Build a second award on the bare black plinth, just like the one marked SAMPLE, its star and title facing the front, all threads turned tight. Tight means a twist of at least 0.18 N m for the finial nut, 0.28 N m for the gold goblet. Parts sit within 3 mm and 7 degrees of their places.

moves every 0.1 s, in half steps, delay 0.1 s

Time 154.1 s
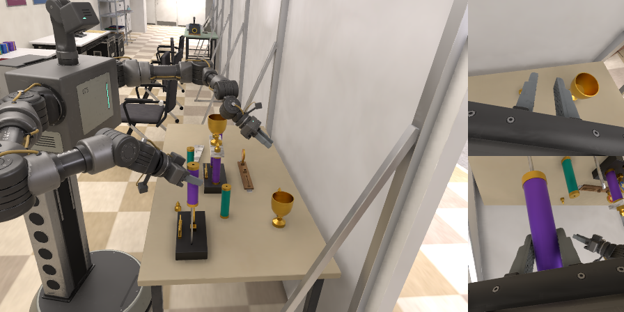C526 R483625462566557549440500580033e401583377 L549631546579557478473500404026e473579620

R498504500
R498510500
R498514500
R500514498
hold
R500510498498500500500
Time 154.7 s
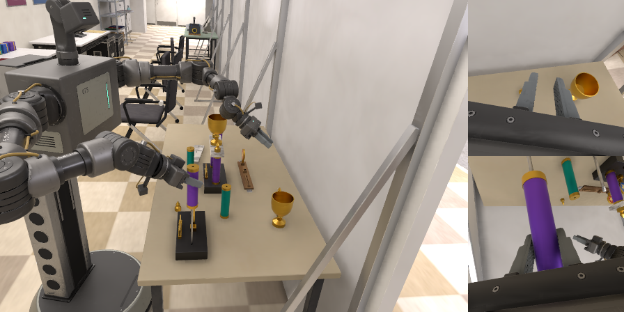C526 R482627462566557549440500580033e400584377 L549630546579557478473500404026e473579620

hold
hold
R502504498
R502498498
R502500498
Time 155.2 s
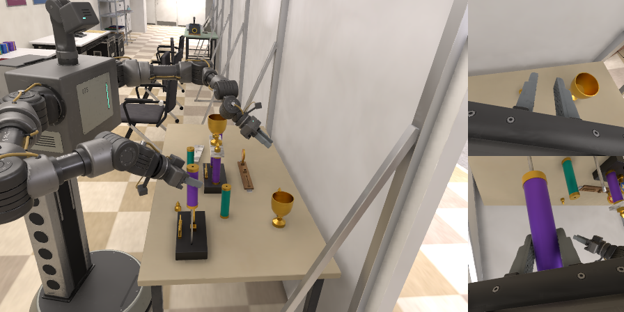C526 R483627462566557549440500580033e400584377 L549631546579557478473500404026e472579620

R500500500
R498504500
R498508500
hold
hold
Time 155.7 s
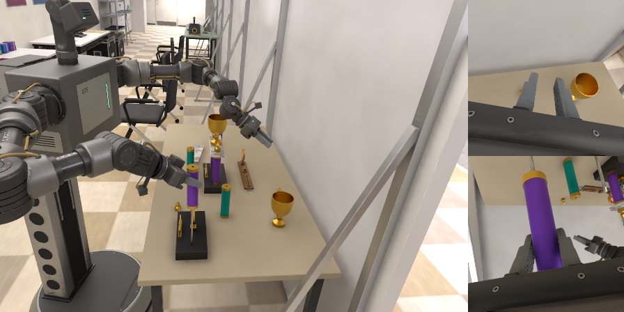C526 R483627462566557549440501580033e400584377 L549630546579557478473500404026e473579620

hold
R500504500
R498498502
R498500502
R498502502
hold
R498500500
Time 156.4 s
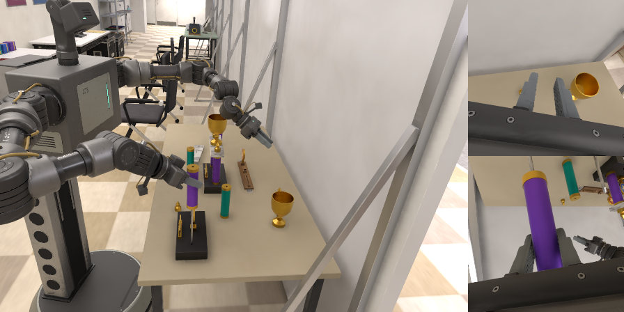C526 R482627462566557549440500580033e401584377 L549631546579557478473500404026e472579620

hold
R500500498
hold
hold
R502500500
R502500502
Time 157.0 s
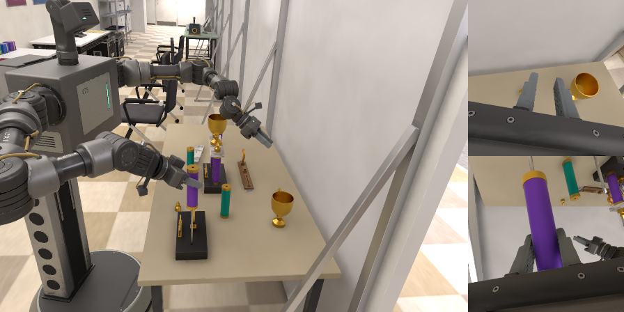C526 R483628462566557549440500580033e400584377 L549631546579557478473500404026e472579620

hold
R498500502
hold
hold
R498502500
R498504498
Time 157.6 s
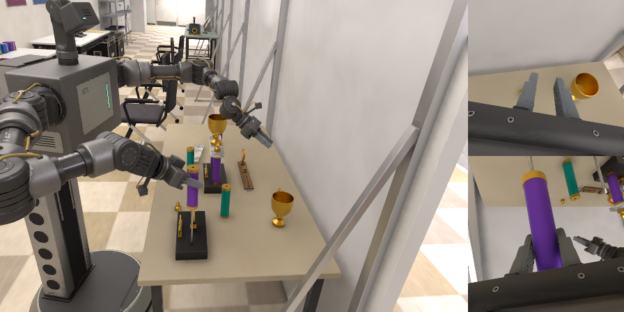C526 R483628462566557549440500580033e401585377 L549631546579557478473500404026e473579620

hold
R500500500
hold
hold
R500514500
R500532500
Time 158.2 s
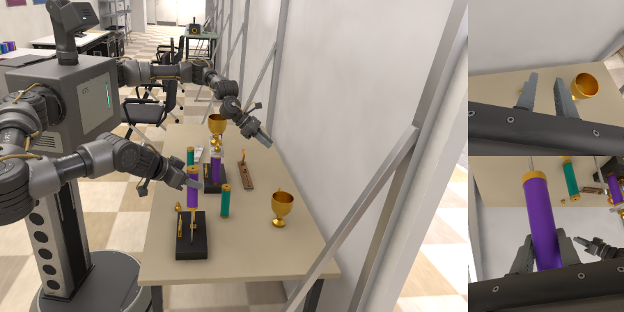C526 R482628462566557549440500580033e401585377 L549631546579557478473500404026e473579620

R500546500
R500554498e498524500
R498558500
R498556500
R500556500
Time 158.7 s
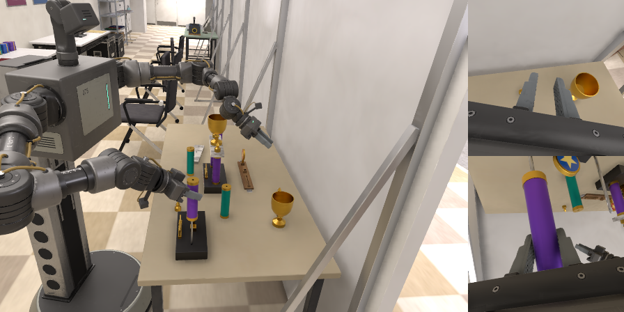C526 R482641462566557549440500580033e400592377 L549631546579557478473500404026e472580620

R500558498
R498558500
R498556500
R500556502
R500552500
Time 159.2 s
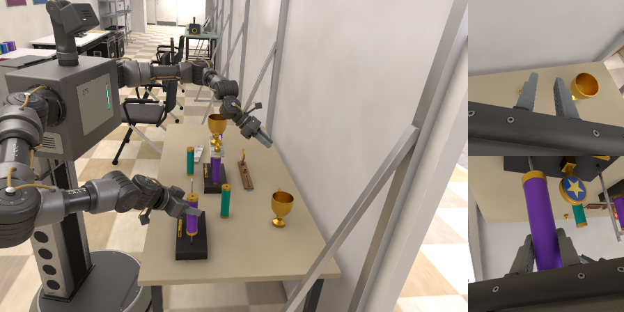C526 R482656462566557549440500580033e400601379 L549631546579557478473500404026e472580620

R498544500
R498536500
R500526500
R500520500
R500512500e502502502
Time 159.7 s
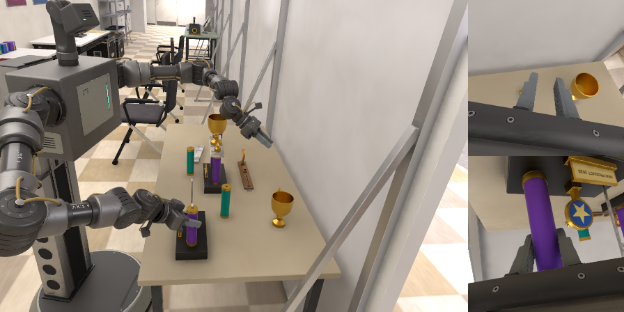C526 R483665462566557549440500580033e400606380 L549631546579557478473500404026e472580620

Re504496502
R500502500
hold
hold
R500502500500500500527 L500500500500500500540
L500500500500500500540
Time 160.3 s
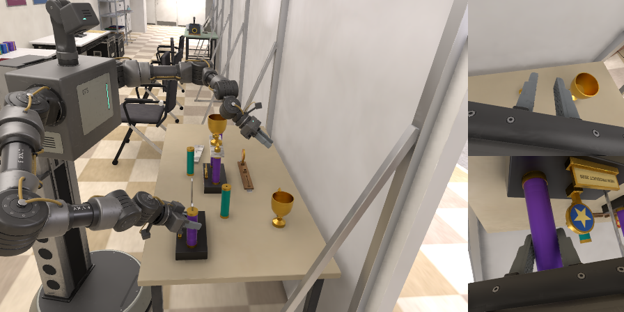C526 R483666462566557549440500580033e400605380 L549631546579557478473500404026e472579620

L500500500500500500540
L500500500500500500537
hold
L500498500
hold
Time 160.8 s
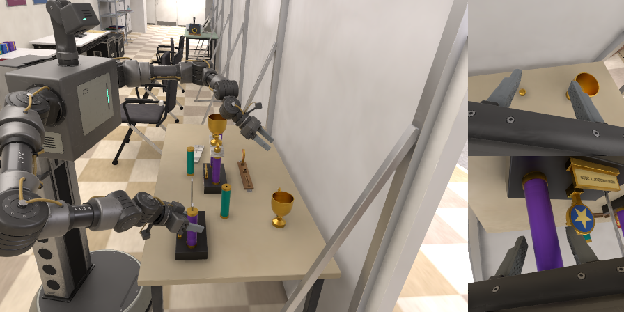C526 R483666462566557549440500580060e401605380 L549631546579557478473500404075e472579620

hold
R491492493 L498498516500498500500
R474478483 L495492549500492500500
R461466472 L491484583500486500500
R456460469 L490478608498480500500e477482563
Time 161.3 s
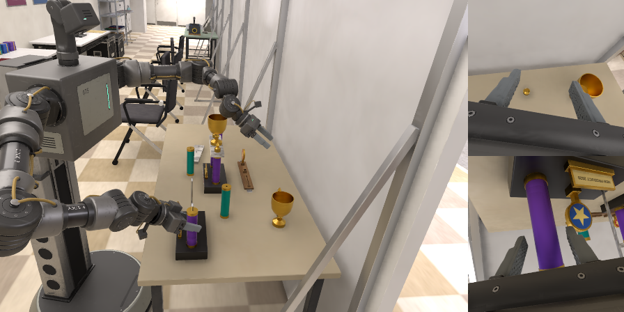C526 R478663459566557549440500580060e395602377 L548629554580557482477500403075e471579626

R461460458500506500500 L487480618500478500500e467480568
R471460441500516500500 L485482622500478500500
R488464425500526500500 L481484621500478500500
R505470419500532500500 L475486621500478500500
R522474423500538500500 L469488618500478500500
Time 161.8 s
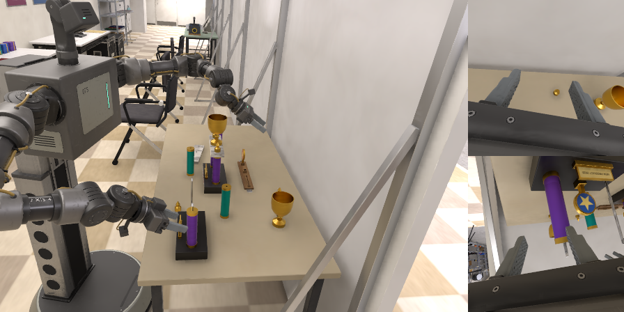C526 R473653444573557538454500589060e381595372 L544625584582557497496500400075e462575644

R533474430500540500500 L465490619500478500500
R542472443500540500500 L460492617500478502500e452486560
R549472452500542500500 L454494616500478502500
R557474468500540500500 L448498612502478500500
R566474479500540500500e585486521 L443504609502478500500
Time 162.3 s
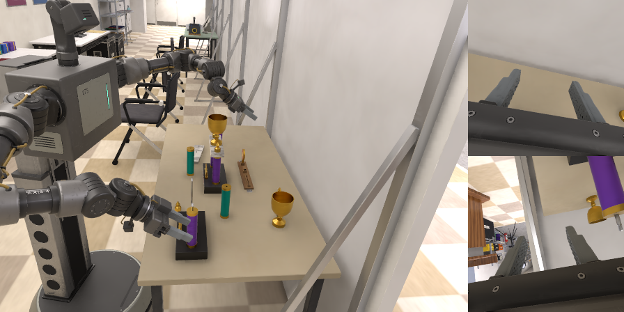C526 R484647429581557511487500599060e386593373 L533623614581557512515500401075e448574660

R573474488500540500500e604482535 L439512605500476500500
R576470492498542500500 L437522603500476502500
R572472494498540500500 L432532600500476502500
R566472493498536500500 L430542594500476502500
R548480493500526500500 L427550586500476500500
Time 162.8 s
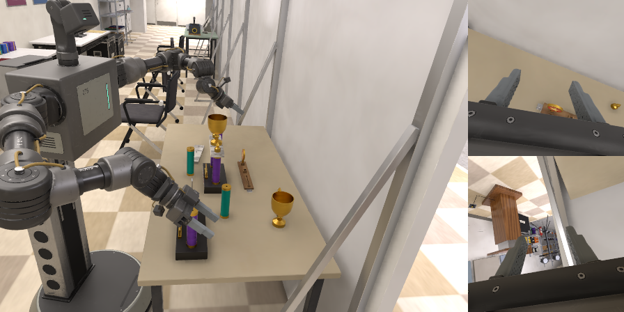C526 R501640427581557483520500598060e412588383 L516629639577557528535500406075e433577673

R524490495500514500500 L426556578500478500500
R506498497 L423564573500478500500
L423568567500478500500
L426574562500478500500
L426578562500478500500
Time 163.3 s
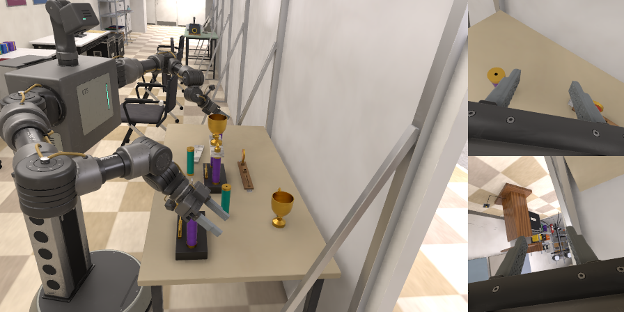C526 R504639426579557479526500596060e417587386 L498645658570557542552499415075e420584680

L430578560500478502500
L436578559500480502500
L461568552500484500500
L493554547
L515532531
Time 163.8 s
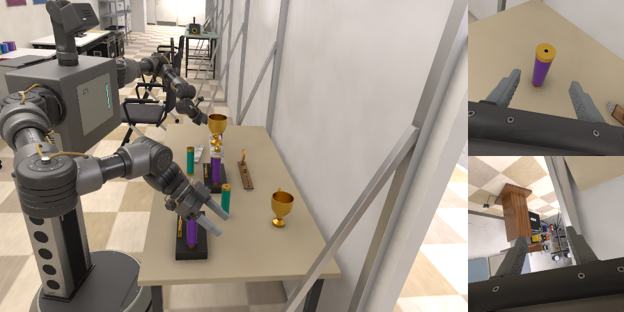C526 R504639426579557479526500596060e417587386 L486663672562557553565500424075e409588684

L516514514
hold
hold
L500496498500500500500
hold
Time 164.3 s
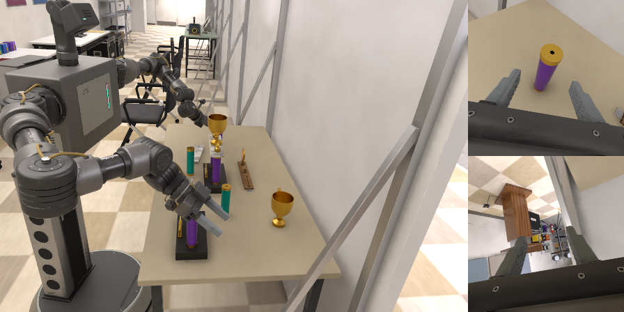C526 R504639426579557479526500596060e417587386 L488665674563558553564500424075e407588685

hold
L515514510
R500500500 L529526523
L537534530
L537534530e527506489
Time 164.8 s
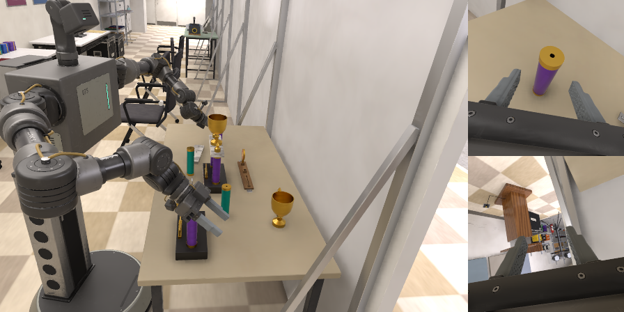C526 R504639426579557479526500596060e417587386 L492669677562558553565500424075e410589684

L535532530
L533528527
L520518516
hold
hold
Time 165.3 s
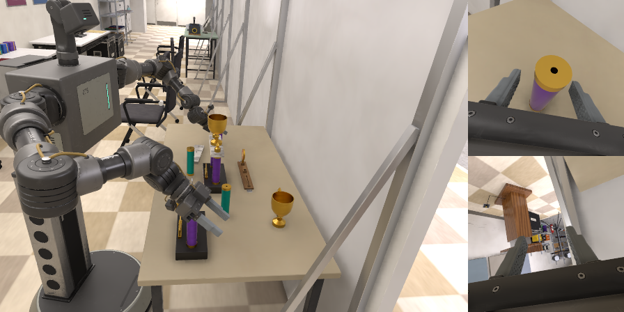C526 R504639426579557479526500597060e417587386 L499675683563558553564500423075e415591682

L498500500
L500500500
L500500500500500500460
L500500500500500500460
L500500500500500498460
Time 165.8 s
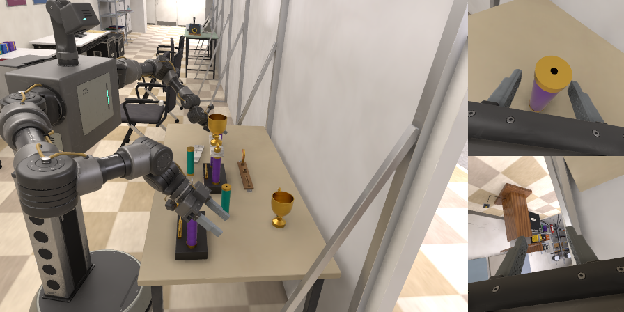C526 R504639426579557479526500596060e417587386 L499675683563558553564500423057e415591682

L500500500502500500460
L498500500502500500460
L500498500500500500490
L500488500500500500490
L500468500500500500490
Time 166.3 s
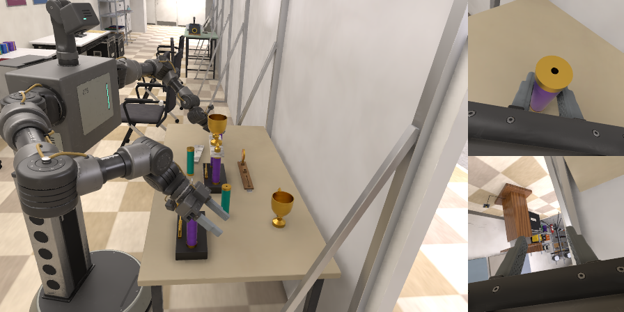C526 R504639426579557479526500596060e417587386 L499674683563557553564500423033e415591682

L501444490500504500500
L503424472500510500500
L505410455500516500500
L508404443500520500500
L511400436500524500500
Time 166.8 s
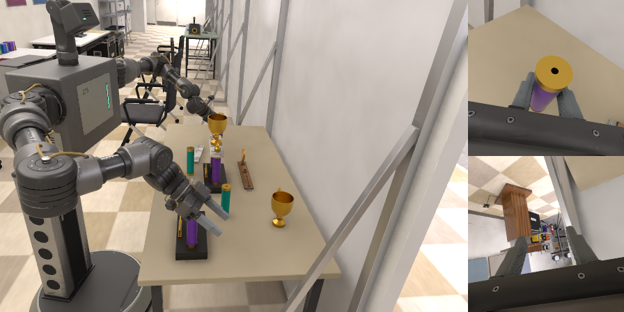C526 R504639426579557479526500596060e417587386 L500655675568557546556500417033e408586685

L511398432500524500500
L511400432500524500500
L511398432500524500500
L511400432500524500500
L511400430500526500500
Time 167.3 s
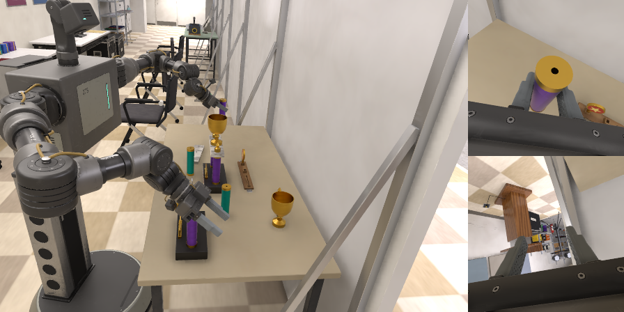C526 R504639426579557479526500596060e417587386 L502630658576557531538500407033e408582684

L509400431500526500500
L509400431500526500500e533466488
L508402427500526500500e538460484
L509406421500526500500e542454479
L507414413500526502500e542446477
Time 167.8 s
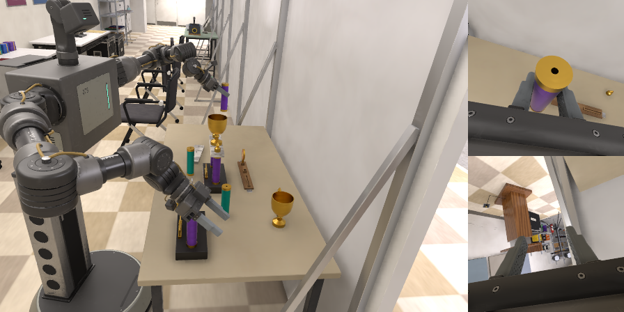C526 R504639426579557478526500596060e417587386 L504606640581557513516500401033e416574681

L506424403500526500500e539434474
L503434395500526500500e537422468
L502446389500526500500e536418462
L501458383500526500500e533416456
L499472381500524500500e533418452
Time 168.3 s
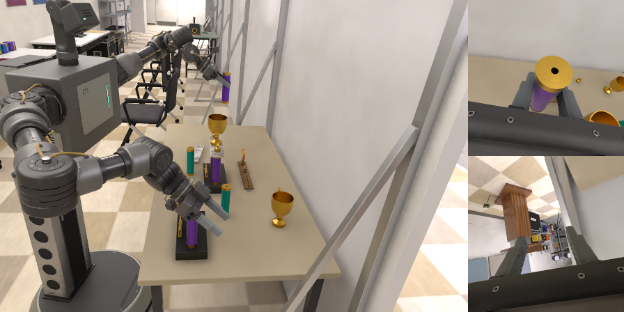C526 R504639426579557478526500596060e417587386 L505590614582557495494500400033e426554673

L497480380500524500500e538426446
L495488378498524500500e544440441
L495494378498522500500
L495498378500522500500
L495498378500522500500
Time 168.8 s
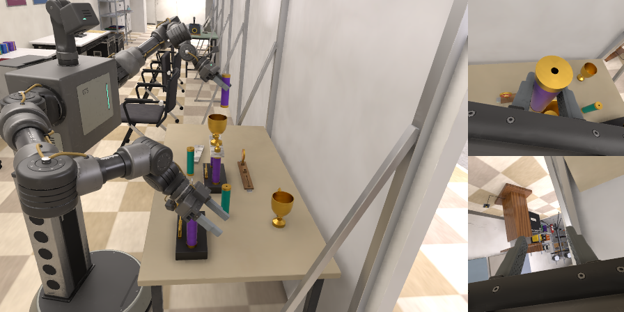C526 R504639426579557479526500596060e418587386 L504587583579557479474500403033e438539656

L493500378500524500500e548468426
L491502378498524500500e550480426
L485506379500524500500e552490424
L481514381500524500500e550496422
L477520384500524500500e546496421
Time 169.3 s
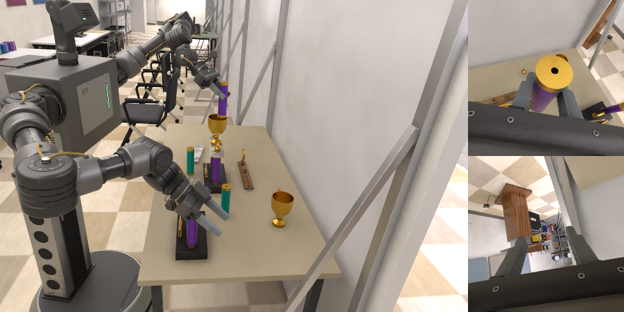C526 R504639426579557478526500596060e417587386 L501589552573558464455500411033e451534636

L472526386498524500500e544502423
L466534389498524500500e542508421
L462540391500524500500
L458544394500526500500
L457548398500526500500
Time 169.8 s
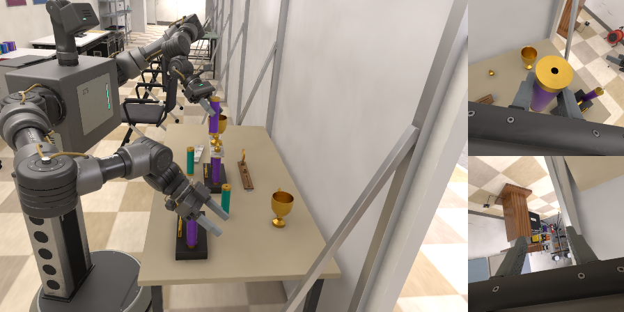C526 R504639426579557479526500596060e417587386 L492598524564558449438500422033e461536616

L453554400498526500500
L451556405498524500500e532538420
L451554405500524500500e528540421
L454556412500522498500
L464558429500518500500
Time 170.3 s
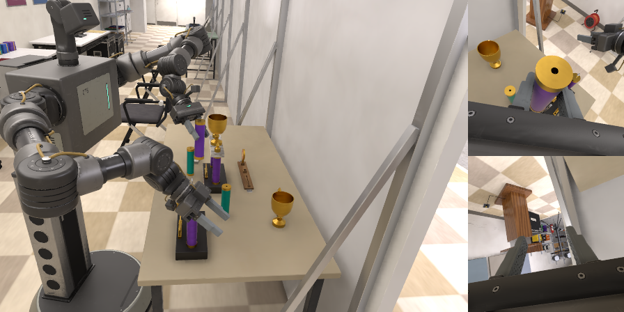C526 R504639426579557479526500596060e418587386 L480612500552557437423500436033e469547596

L477556456500512500500
L490548481
L496534496
L498518500
hold
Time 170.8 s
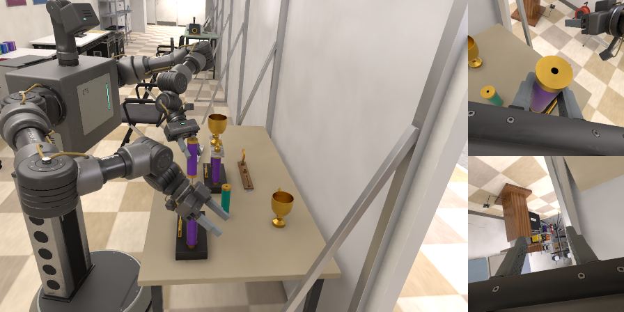C526 R504639426579557479526500597060e417587386 L477622494549557434420500441033e473557590

hold
hold
hold
L500502504
L500506504
L500508502
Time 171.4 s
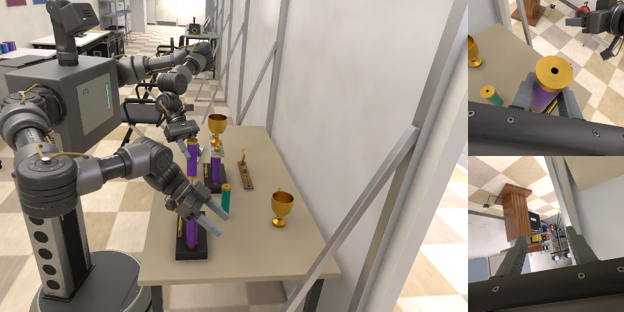C526 R504639426579557479526500596060e417587386 L477623494549557434420500440033e473558591

L500506500
L500506500
L500506500
L500506500
L500506500
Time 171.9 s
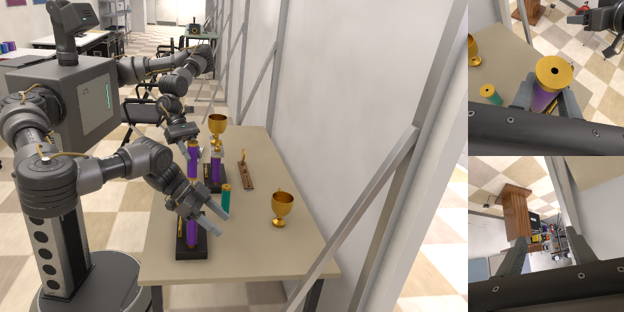C526 R504639426579557479526500596060e417587386 L478625494549557434420500440033e474560591

hold
hold
hold
L498504502
L498510502
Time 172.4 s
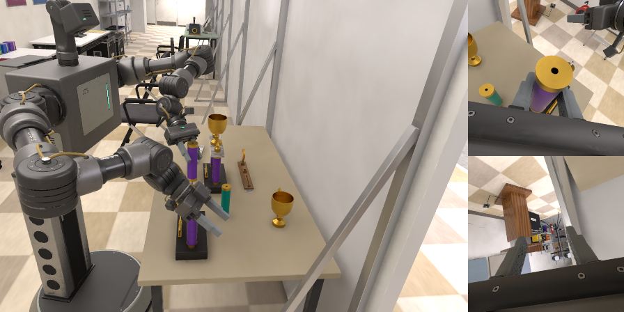C526 R504639426579557479526500596060e417587386 L478626494549558434420500441033e474561591

L500514500
L500514500
hold
hold
hold
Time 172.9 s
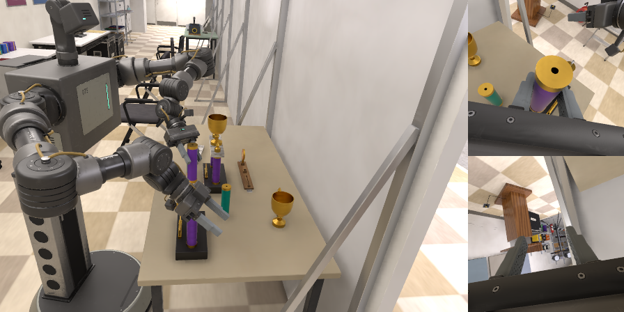C526 R504639426579557479526500596060e417587386 L478627494549557434420501440033e474563591

L500504498
L500498498
L500500498
L500502498
L498504500
L498506502
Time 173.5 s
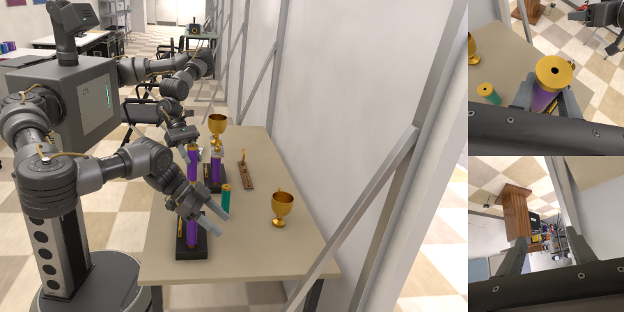C526 R504639426579557479526500596060e417587386 L478627493549558434420500440033e474563590

hold
hold
hold
L500514500e502510500
L500532500e504528504
L500548500e508550503
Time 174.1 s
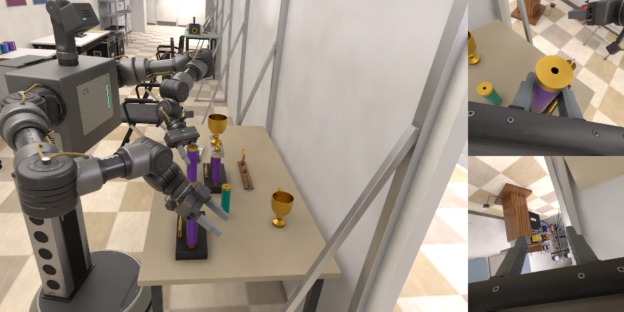C526 R504639426579557479526500596060e417587386 L478630494549557434420500441033e475566590

L500554502e509560507
L500556502e507562509
L498556500e507564509
L498556500e505568513
L500556500e502568516
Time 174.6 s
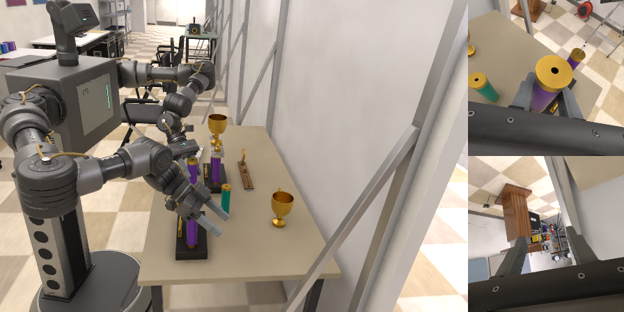C526 R504639426579557479526500597060e417587386 L478644494549558435420500440033e476582592

L500558502e500564518
L500558502e496560515
L498556500e495556513
L498552500e493552509
L500542500e493542507
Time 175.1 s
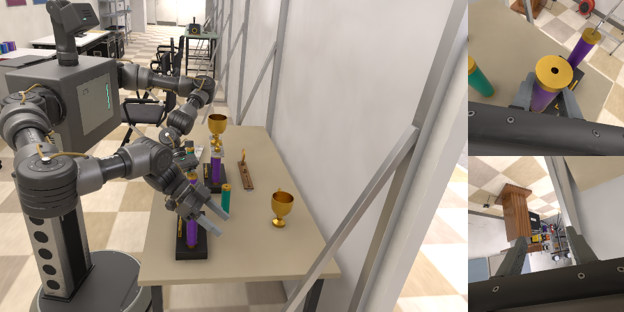C526 R504639426579557479526500596060e417587386 L478658494549558434420500440033e475596595

L500536500e494532505
L500526500e496520502
L500522500e496518502
L500512500e498510502
Le500502500
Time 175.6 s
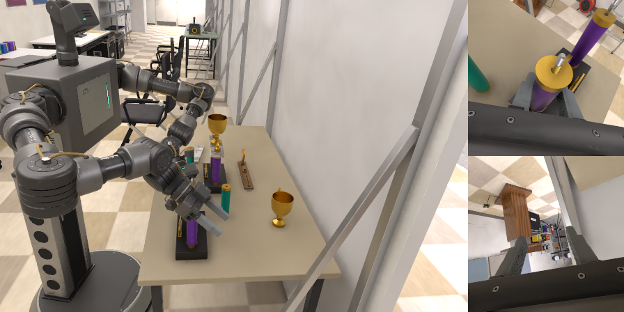C526 R504639426579557479526500597060e417587386 L478666494549557434420500440033e474602596

hold
hold
L500502500500500500540
L500502500500500500540
L500502500500500500540
